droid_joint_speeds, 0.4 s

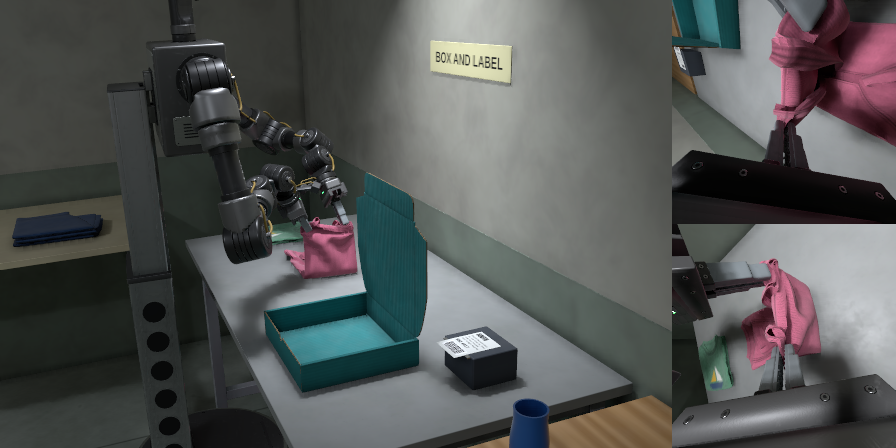R joints 5 21 -67 127 34 -80 44, 343 -43 164, 45 33 -83, -4 -92 -38, 5. L joints 45 19 -71 98 -51 -34 -44, 461 -33 160, 20 -57 -80, 5 82 -57, 4. Torso joints 932. Base. Camera -119 -1911 781, 27 91 -30, 95 -30 -4

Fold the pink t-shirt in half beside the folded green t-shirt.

[0.12, 0.04, -0.09, -0.01, -0.26, -0.03, 0.37, 0.97, 0.00, 0.03, 0.01, 0.02, 0.00, 0.01, 0.00, 0.98, -0.001, 0.000, 0.000, 0.000]
